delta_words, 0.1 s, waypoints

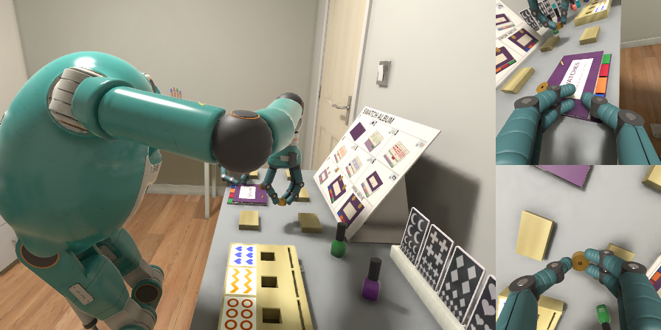R 98 316 708, -1 100 -1, 92 1 39, 15, tips 0 -16 145, 12 16 146, -12 16 146. L -17 360 941, 38 43 -82, -90 36 -22, 7, tips 0 12 145, 12 -12 146, -12 -12 147. Base. Camera 388, 1 31 95, 100 -3 0

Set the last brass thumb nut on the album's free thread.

R left 20 away 81 tipaway 1 ccw 25 close 15t500505498i500497499m500495498 L left 1 down 8 away 1 tipaway 0 open 7t500509503i500500501m500503500 B500500500
